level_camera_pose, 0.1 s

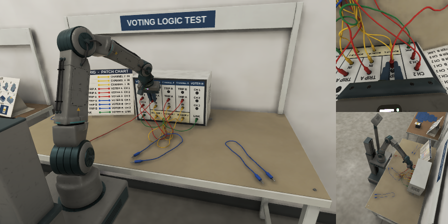R -100 384 1109, 12 88 46, -96 -1 27, 10. Base. Camera 544, -2 39 92, 100 4 0
R475596527512588546404499527010 B500500500

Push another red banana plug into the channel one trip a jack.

R476596530512588546404499527000
